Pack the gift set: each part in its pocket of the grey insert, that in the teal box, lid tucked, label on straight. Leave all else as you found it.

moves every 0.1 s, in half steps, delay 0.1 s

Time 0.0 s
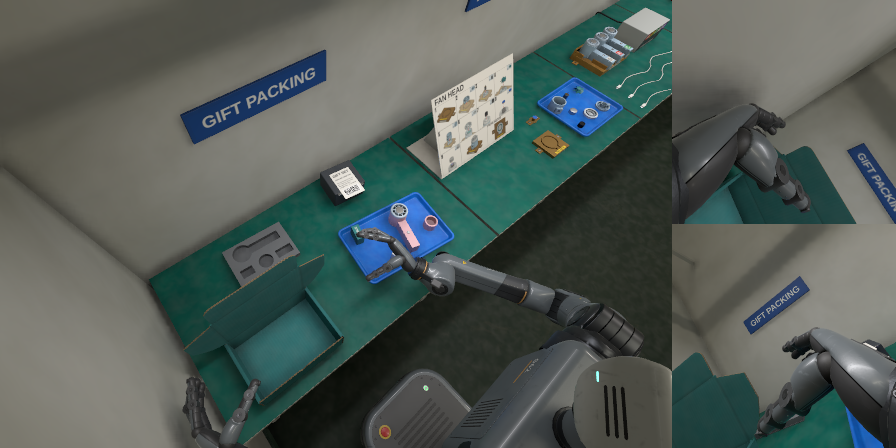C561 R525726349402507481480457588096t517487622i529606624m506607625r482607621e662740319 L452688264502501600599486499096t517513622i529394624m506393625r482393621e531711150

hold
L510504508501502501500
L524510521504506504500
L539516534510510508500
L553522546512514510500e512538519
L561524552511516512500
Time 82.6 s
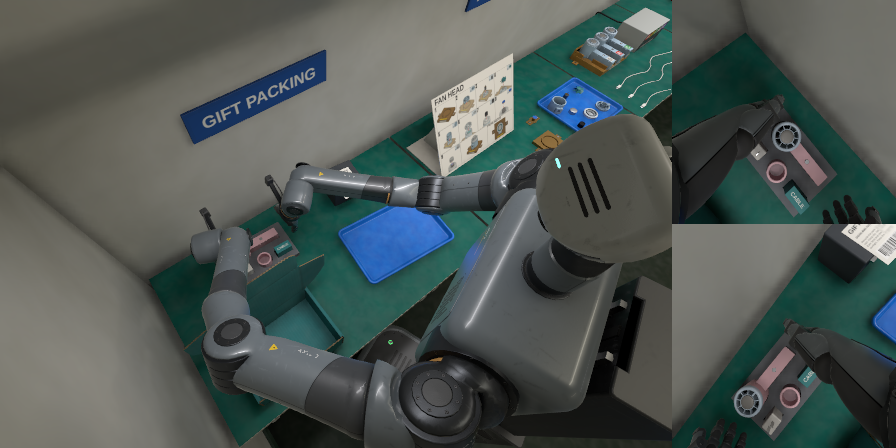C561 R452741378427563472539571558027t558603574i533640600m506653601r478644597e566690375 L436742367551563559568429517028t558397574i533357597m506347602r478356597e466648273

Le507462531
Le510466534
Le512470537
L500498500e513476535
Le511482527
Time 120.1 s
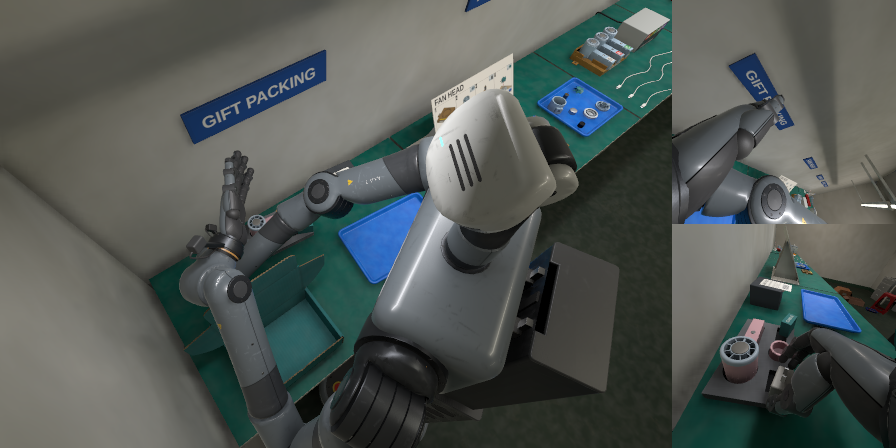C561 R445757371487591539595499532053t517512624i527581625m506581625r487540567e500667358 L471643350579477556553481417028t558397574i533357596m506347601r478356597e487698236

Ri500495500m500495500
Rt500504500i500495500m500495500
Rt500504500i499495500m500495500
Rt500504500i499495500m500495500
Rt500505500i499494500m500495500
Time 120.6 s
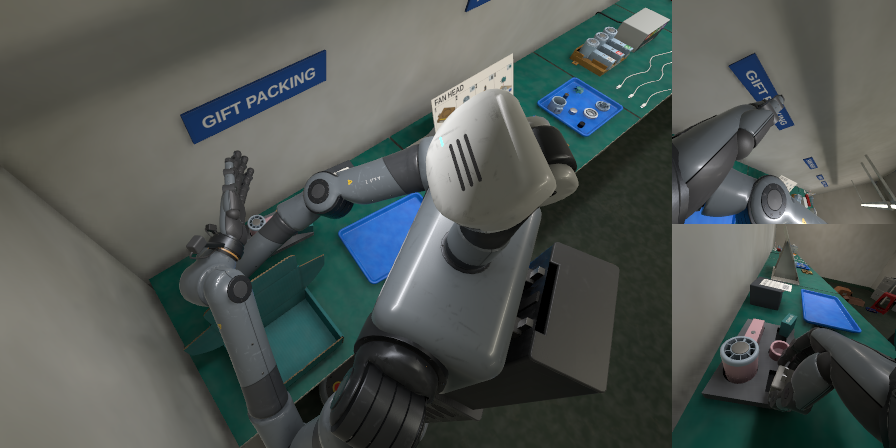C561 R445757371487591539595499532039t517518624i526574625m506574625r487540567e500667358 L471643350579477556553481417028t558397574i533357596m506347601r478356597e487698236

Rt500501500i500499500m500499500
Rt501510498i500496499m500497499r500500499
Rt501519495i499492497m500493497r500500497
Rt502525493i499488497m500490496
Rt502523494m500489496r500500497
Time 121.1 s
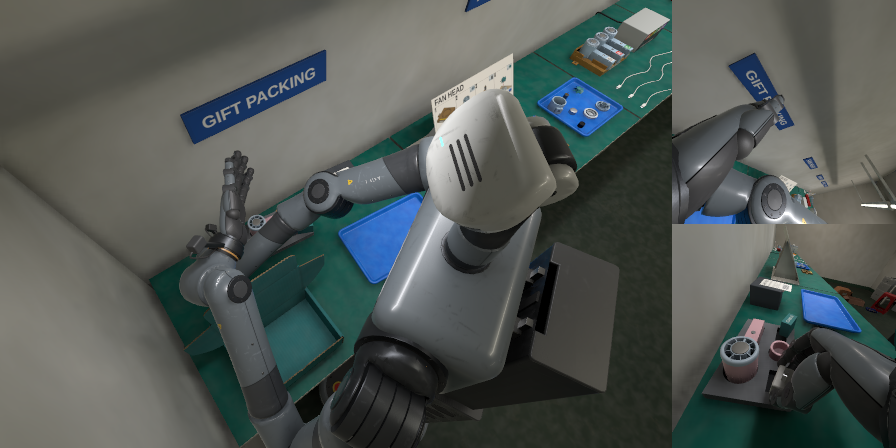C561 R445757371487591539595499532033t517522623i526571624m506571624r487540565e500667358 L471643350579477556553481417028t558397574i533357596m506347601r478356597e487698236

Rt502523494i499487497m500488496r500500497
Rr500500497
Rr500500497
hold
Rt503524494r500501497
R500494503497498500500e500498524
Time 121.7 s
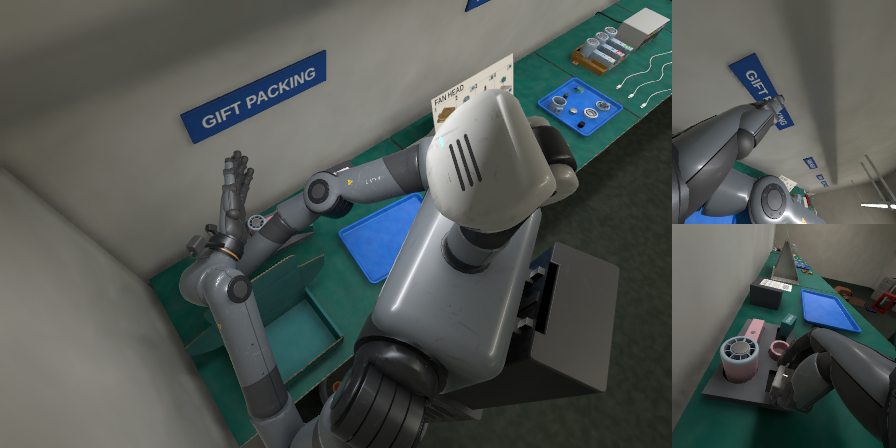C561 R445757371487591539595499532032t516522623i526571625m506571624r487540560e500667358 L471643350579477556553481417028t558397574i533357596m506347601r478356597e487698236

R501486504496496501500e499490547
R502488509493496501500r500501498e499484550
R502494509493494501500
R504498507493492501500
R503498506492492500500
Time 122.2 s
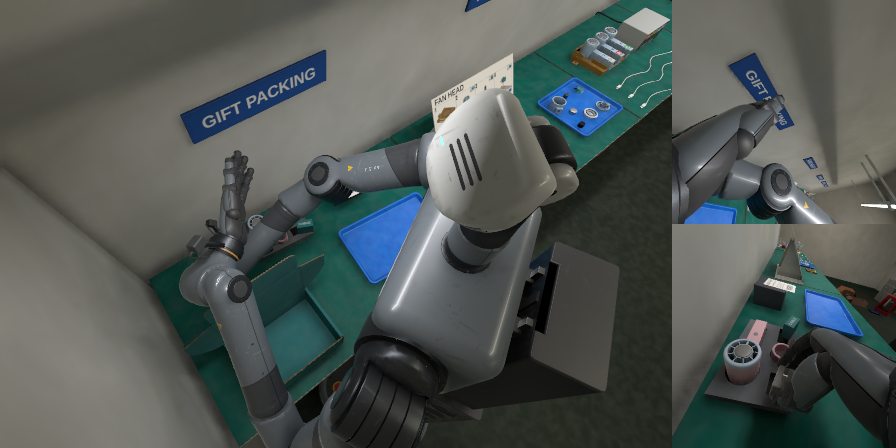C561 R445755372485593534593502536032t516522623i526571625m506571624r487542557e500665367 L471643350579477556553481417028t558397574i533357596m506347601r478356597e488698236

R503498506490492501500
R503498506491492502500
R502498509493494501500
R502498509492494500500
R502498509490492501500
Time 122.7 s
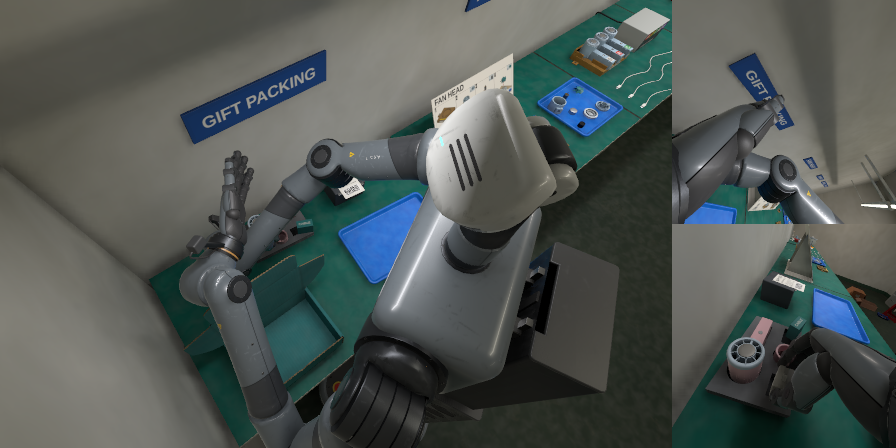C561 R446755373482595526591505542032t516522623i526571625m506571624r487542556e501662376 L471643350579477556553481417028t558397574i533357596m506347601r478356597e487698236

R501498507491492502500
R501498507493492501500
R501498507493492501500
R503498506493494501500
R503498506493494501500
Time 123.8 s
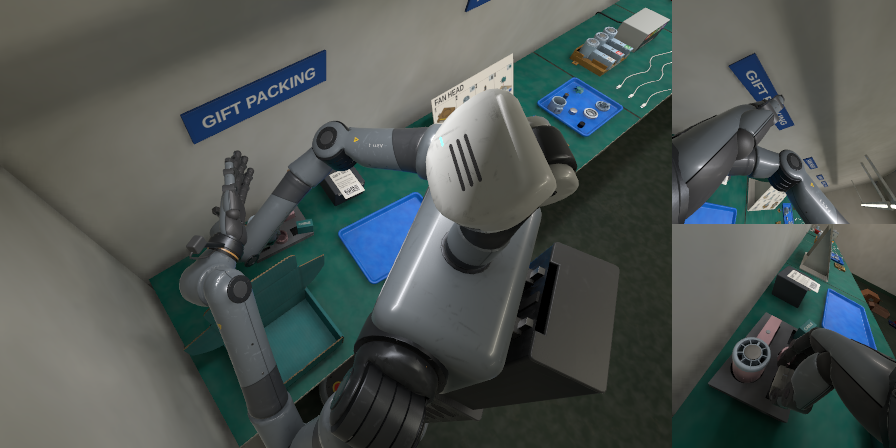C561 R447754376479597513586512550032t516522623i526571625m506571624r486542556e504659386 L471643350579477556553481417028t558397574i533357596m506347601r478356597e487698236

R500508500
R499510501
R500508500
R500506500504500502500
R501506501511500501500
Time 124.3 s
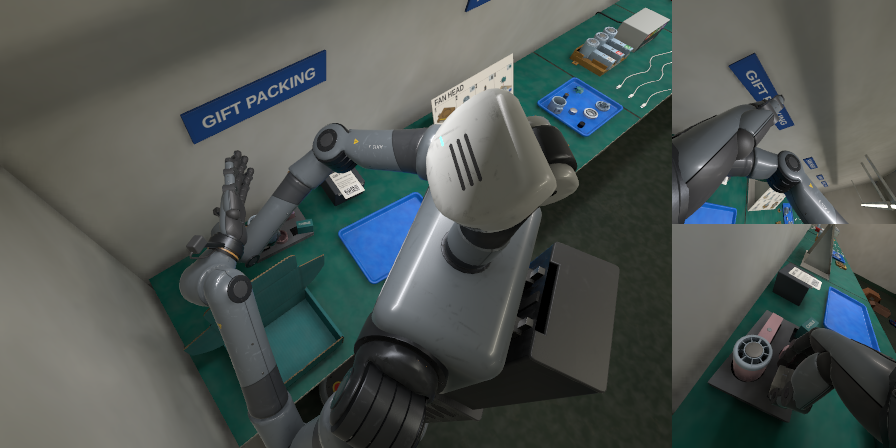C561 R446756376478597513586513550032t517522624i526571625m506571624r486543556e504660385 L471643350579477556553481417028t558397574i533357596m506347601r478356597e487698236

R503510494520500498500
R502516487528500499500
R498520486527500500500
R498518489518500499500
R499510493510500499500
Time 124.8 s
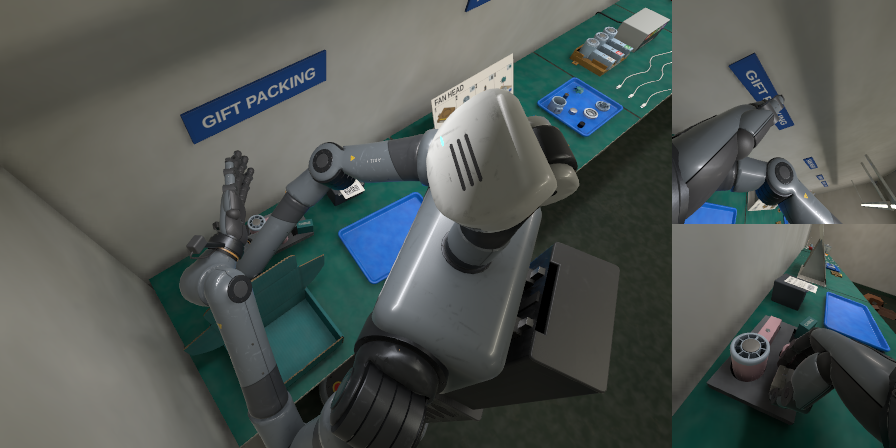C561 R447760375479593530586503552032t517522624i526571625m506570624r486543556e502665374 L471643350579477556553481417028t558397574i533357596m506347601r478356597e487698236

hold
hold
hold
Rt502518496i499490498m500492498
Rt500506499i500497499m500497499
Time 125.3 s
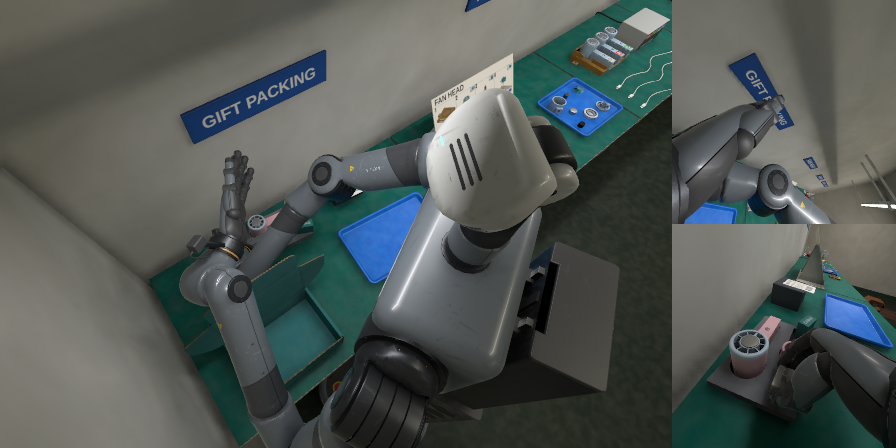C561 R447761374479592534586500552032t517522624i526571625m506570624r486543556e502667369 L471643350579477556553481417028t558397574i533357596m506347601r478356597e487698236

Rt500499500i500501500m500501500
Rt500499500i500501500m500501500
Rt500499500i500502500m500502500
Rt500498500i500502500m500502500
Rt500495500i501505500m500506500r500499502
Rm500507500r500499505
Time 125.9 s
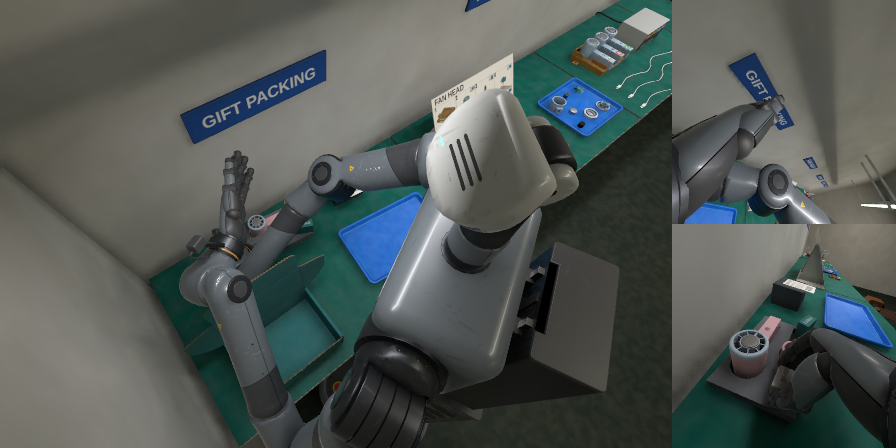C561 R446761374479592534586500552038t517519624i526573625m506573624r486543556e502667369 L471643350579477556553481417028t558397574i533357596m506347601r478356597e488698236

Rt500497500m500507500r500499505
Rm500506500r500499505
Rt500501500i500501500r500499505
R501500501m500502501r500499504
Rr500499503
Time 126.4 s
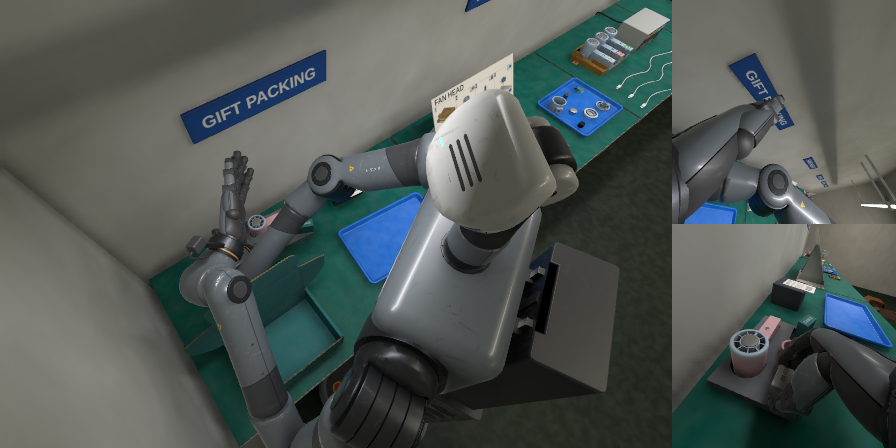C561 R446761374479592534586500552047t517515624i526577625m506579624r487541563e502667369 L471643350579477556553481417028t558397574i533357596m506347601r478356597e487698236

hold
hold
R499474501t500501500i500499500m500499500
R500446503t500507499i500497500m500497499r500500499
R501424510497496503500t501516497i499493499m500492498r500500497
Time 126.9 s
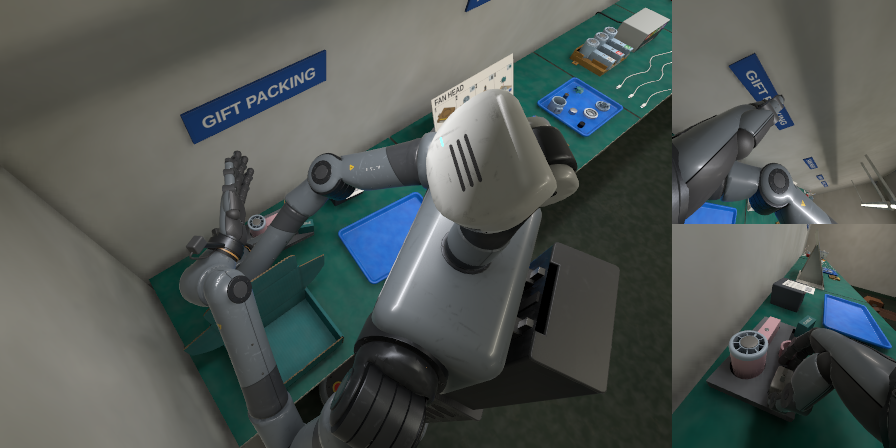C561 R447759374479592534586500552046t517516624i526578625m506580625r487540566e502666371 L471643350579477556553481417028t558397574i533357596m506347601r478356597e488698236

R505416523494492505500t501523495i499488498m500489497e504430585
R511434547491482511500t500495501i500501500m500500501r500500502
R520464563489474515500r500500503
R530482559492468515500
R536488548497466514500
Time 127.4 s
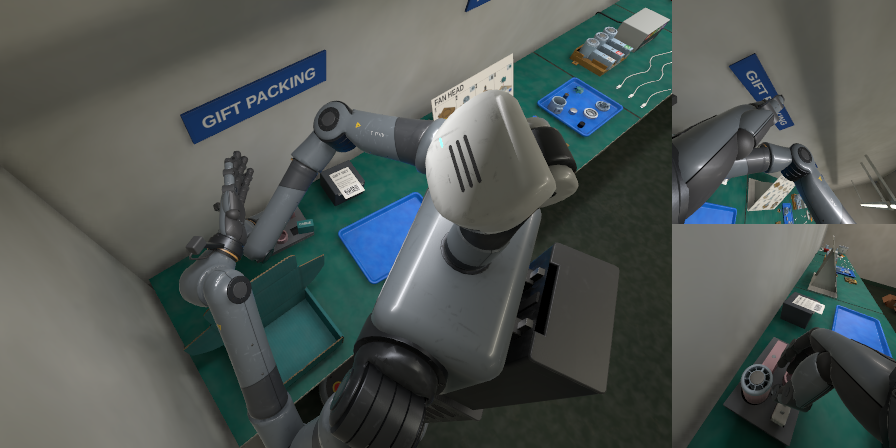C561 R449742383468591525578510562034t517524623i526573624m506574624r487540566e506650395 L471643350579477556553481417028t558397574i533357596m506347601r478356597e487698236

R541492539499466514500
R542492535502464514500
R542494532504464513500
R544494530505466512500
R545494529505466512500
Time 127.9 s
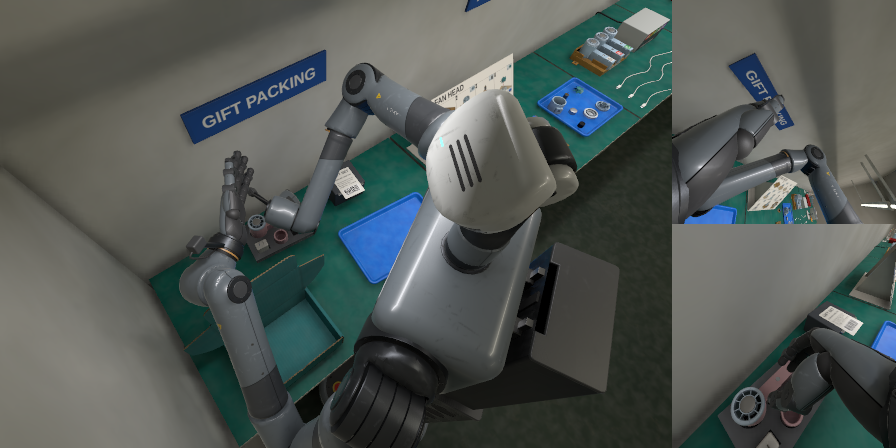C561 R459739394450586511551519584042t517517624i526576624m506576625r487540567e522640413 L471643350579477556553481417028t558397574i533357596m506347601r478356597e487698236

R545494526505464512500
R547492522505464512500
R547490519507464510500
R547488514510464508500
R549484504511464506500
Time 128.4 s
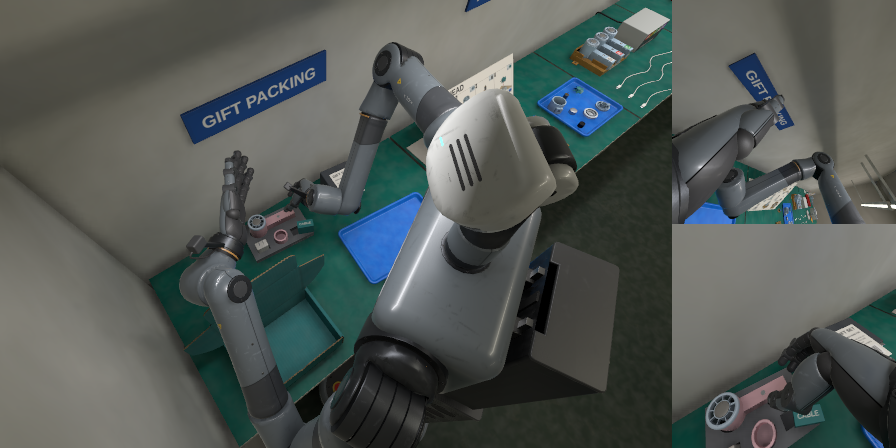C561 R470737399440580498522518596042t517517624i526576624m506576625r487540567e539634422 L471643350579477556553481417028t558397574i533357596m506347601r478356597e487698236

R550480490514466503500
R548482475514468501500
R540504466517470498500
R527530464516474496500
R510546475511484498500
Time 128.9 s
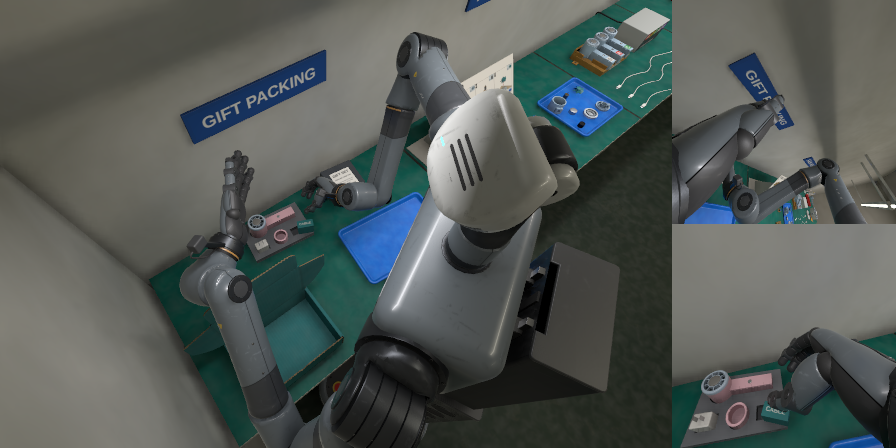C561 R484734396441580488487504599042t517517624i526576624m506576625r487540567e549631425 L471643350580477556553482417028t558397574i533357596m506347601r478356597e487698236

R498546489
R494530497500498500500
hold
hold
R501498499
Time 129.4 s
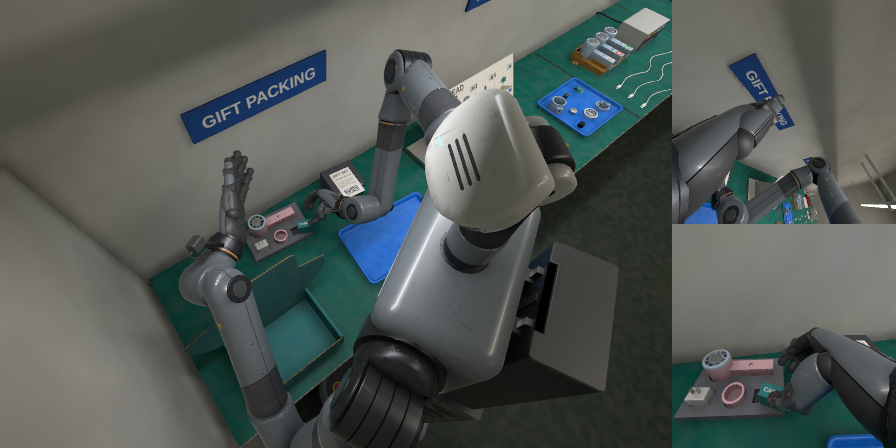C561 R485743392443581488479500598042t517517624i526576624m506576625r487540567e544638423 L471643350579477556553481417028t558397574i533357596m506347601r478356597e487698236

R499502499
R493520498
R489540497
R487548495
R487548495
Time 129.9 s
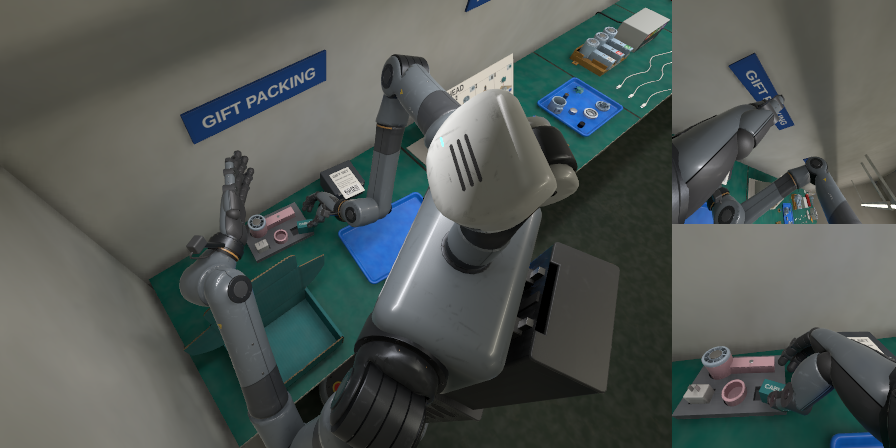C561 R484747392443581488479500598042t517517624i526576624m506576625r487540567e541642422 L471643350579477556553481417028t558397574i533357596m506347601r478356597e487698236

R492542497
R494532497
R496518498
hold
hold
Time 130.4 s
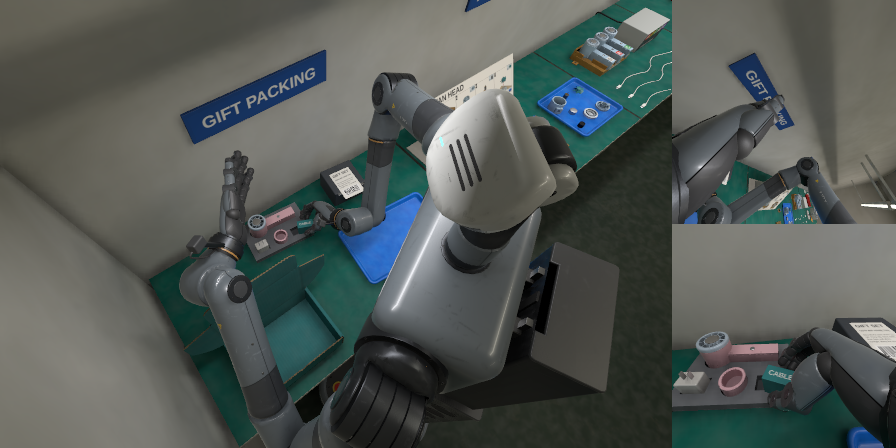C561 R482757391443581488479500598042t517517624i526576624m506576625r487540567e537650419 L471643350579477556553481417028t558397574i533357596m506347601r478356597e487698236

hold
Rt500507500i500496500m500495500
hold
Ri500496500m500495500
Rt500505500i500496500m500495500
Rt500505500i500496500m500495500
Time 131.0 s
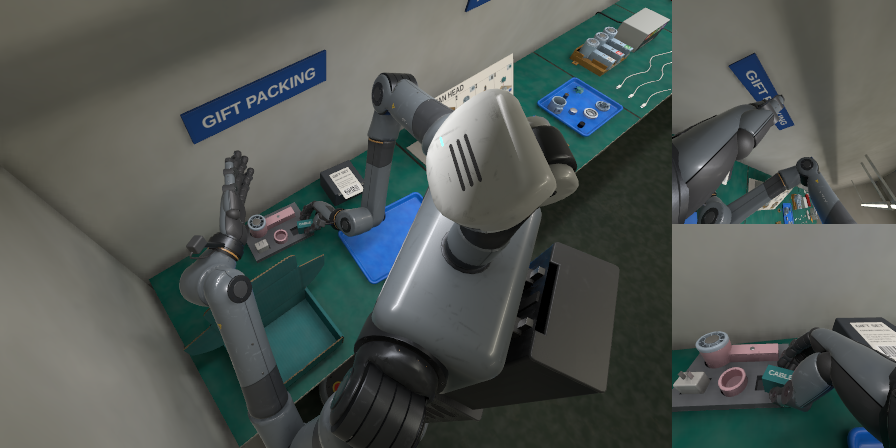C561 R481757391443581488479500598031t517524624i526572624m506571625r487540567e537650419 L471643350579477556553481417028t558397574i533357596m506347601r478356597e487698236

Rt500505500i500496500m500495500
Rt500505500i500496500m500494500
Rt500500499i500496500m500499499
Rt500503499i500501500m500498499
Rt500508498i500499500m500497499r500500499
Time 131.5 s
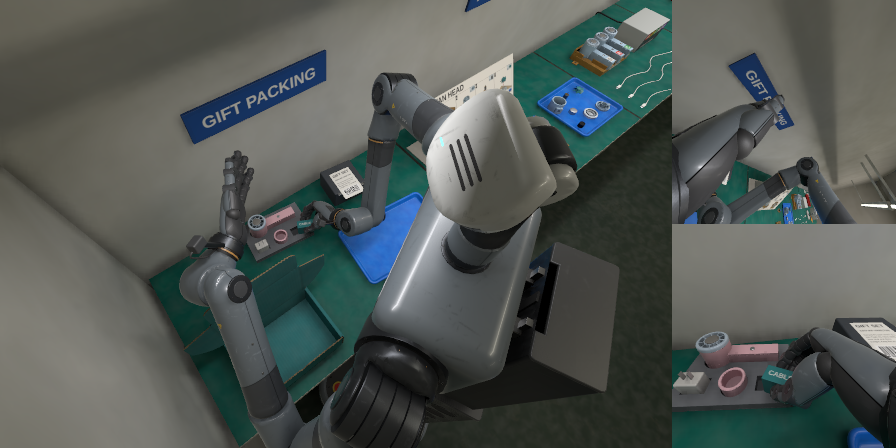C561 R481757391443581488479500598024t517526624i525567625m506567625r487540567e537650419 L471643350579477556553481417028t558397574i533357596m506347601r478356597e487698236

Rt501514497i500497499m500494498r500500497
Rt501515496i500494498m500493497
Ri499493498m500492497r500500497
Rr500500497
Rr500500497
Rr500500497
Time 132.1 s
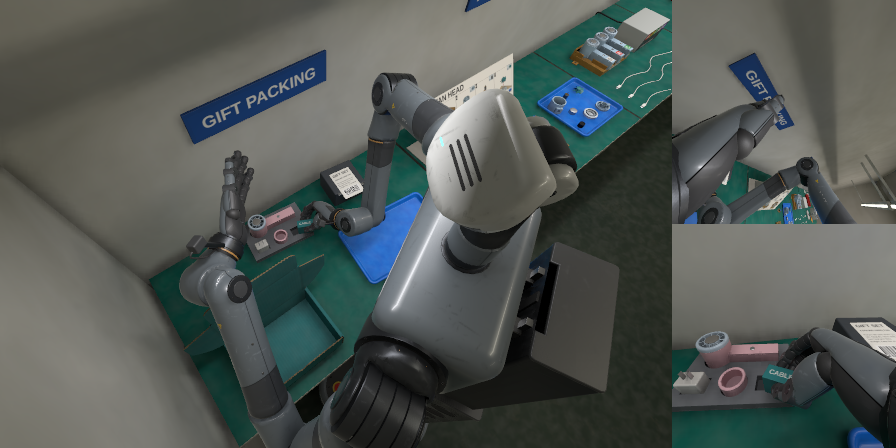C561 R481757391443581488479500598021t517529623i525567624m506566625r487540562e537650419 L471643350579477556553481417028t558397574i533357596m506347601r478356597e487698236

hold
R500496500500498500500r500501497
R499488501499494499500
R494486503497492497500
R493492504496490496500r500501498
R493498504496490496500
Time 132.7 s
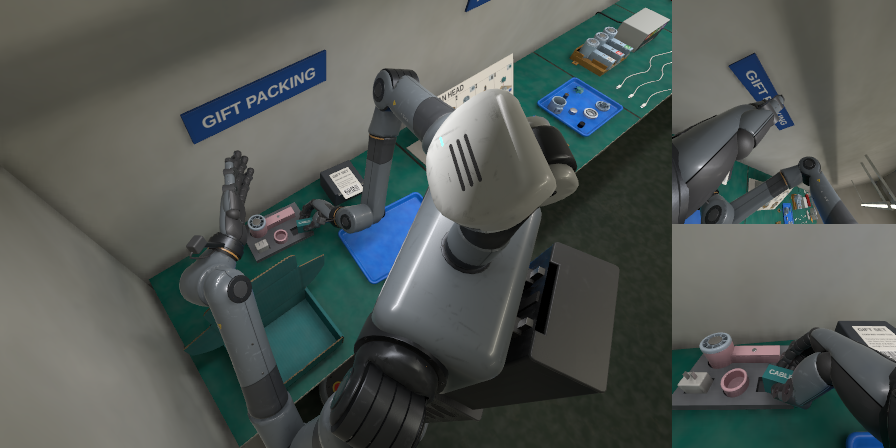C561 R481755391444581486476501597021t517529623i525567624m506566625r487541558e538647420 L471643350579477556553481417028t558397574i533357596m506347601r478356597e487698236

R491500502496490496500
R491500502496488496500
R491498502496488496500
R491498502496488496500
R493498504496490496500
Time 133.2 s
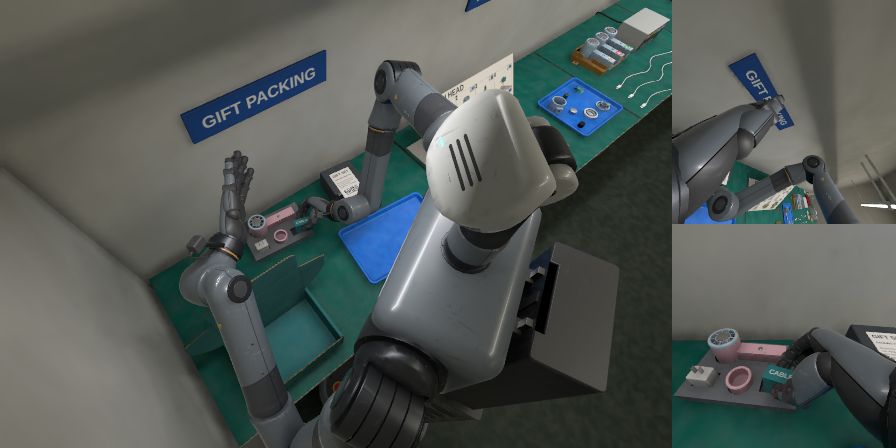C561 R479755392450583476466506594021t517529623i525567624m506566625r487542557e538643421 L471643350579477556553481417028t558397574i533357596m506347601r478356597e487698236

R493498504496490496500
R490498504496488496500
R491500502496488496500
R491500502496490496500
R490498504496490496500
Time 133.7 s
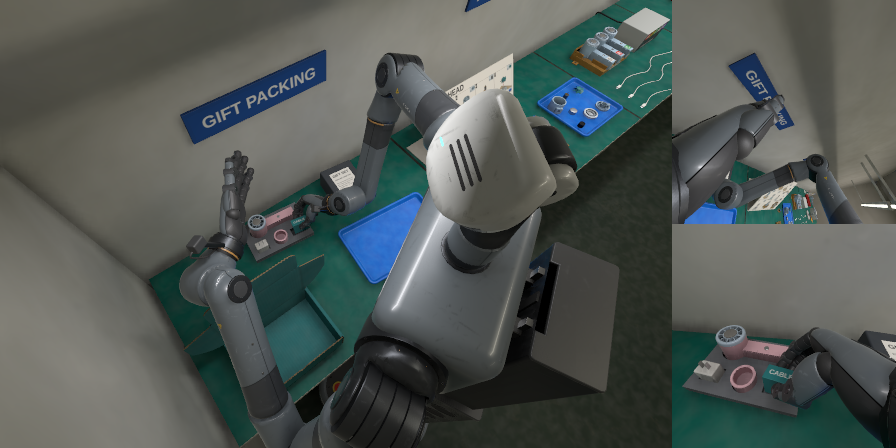C561 R477755392456584468456511589021t517529623i525567624m506566625r487542557e539639421 L471643350579477556553481417028t558397574i533357596m506347601r478356597e487698236

R490498504497490497500
R493498504497490497500
R493498504496490496500
R494498503497492497500
R497500500499496499500
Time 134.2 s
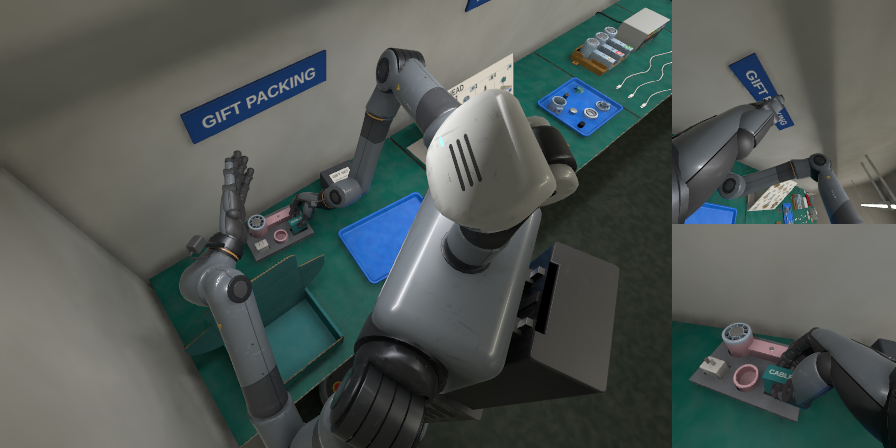C561 R475754393462584462449515585021t517529623i525567624m506566625r487542557e539636422 L471643350579477556553481417028t558397574i533357596m506347601r478356597e487698236

hold
hold
R500504497500498500500
R502508496
R501508499
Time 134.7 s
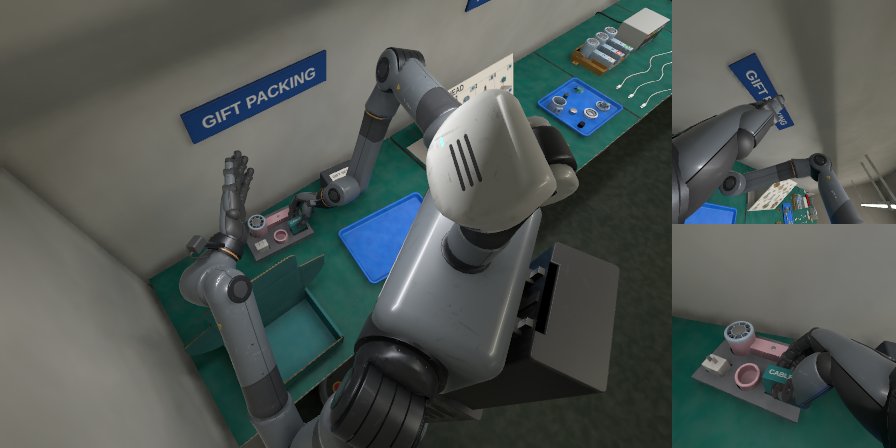C561 R474755393464584460446517583021t517529623i525567624m506566625r487542557e539636421 L471643350579477556553481417028t558397574i533357596m506347601r478356597e487698236

R500508500501500501500
R497508500503500506500
R499506499505500509500
R504510496512500516500
R509514495515500522500
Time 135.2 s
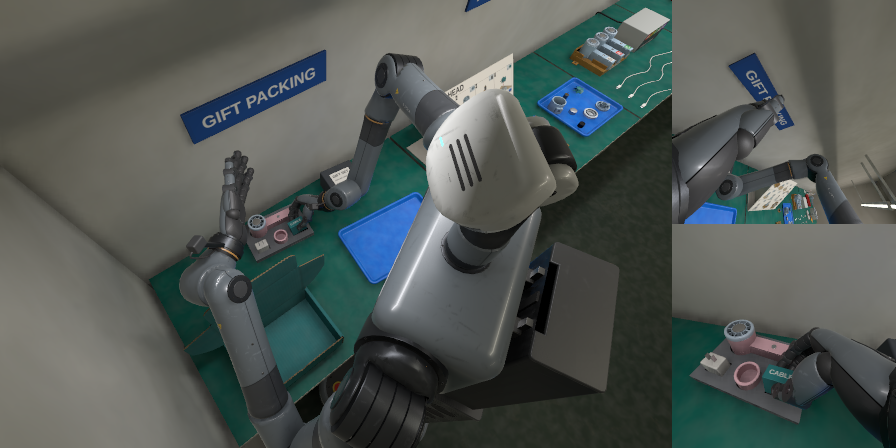C561 R474757392461584462446513583021t517529623i525567624m506566625r487542557e538640421 L471643350579477556553481417028t558397574i533357596m506347601r478356597e487698236

R510518493510500520500
R509516495508500515500
R506510497505500509500e509522498
hold
hold
